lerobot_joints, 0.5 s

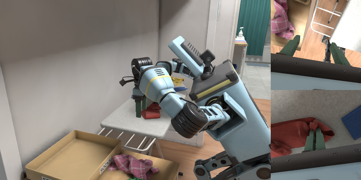R joints 139 33 -91 113 -76 89 -85, 449 -98 903, 0 5 -100, -25 -97 -4, 4. L joints 167 68 -97 106 115 -115 43, 419 385 1054, 1 -1 -100, 0 -100 1, 81. Torso joints 285. Base. Camera 162 1256 1466, 29 -90 -33, -95 -31 -1
{"right_j1.pos": 139.3, "right_j2.pos": 32.6, "right_j3.pos": -90.7, "right_j4.pos": 113.3, "right_j5.pos": -75.5, "right_j6.pos": 89.0, "right_j7.pos": -84.7, "right_grip.pos": 4, "left_j1.pos": 166.5, "left_j2.pos": 68.2, "left_j3.pos": -97.4, "left_j4.pos": 106.0, "left_j5.pos": 115.1, "left_j6.pos": -114.9, "left_j7.pos": 42.6, "left_grip.pos": 73, "t1.pos": 285.5, "forward.pos": 0.0, "left.pos": 0.0, "turn_left.pos": 0.0}

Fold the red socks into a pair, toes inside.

{"right_j1.pos": 141.8, "right_j2.pos": 26.5, "right_j3.pos": -88.9, "right_j4.pos": 107.6, "right_j5.pos": -72.5, "right_j6.pos": 92.9, "right_j7.pos": -85.7, "right_grip.pos": 3, "left_j1.pos": 166.5, "left_j2.pos": 68.2, "left_j3.pos": -97.4, "left_j4.pos": 106.0, "left_j5.pos": 115.1, "left_j6.pos": -114.9, "left_j7.pos": 42.6, "left_grip.pos": 73, "t1.pos": 285.5, "forward.pos": 0.0, "left.pos": 0.0, "turn_left.pos": 0.0}
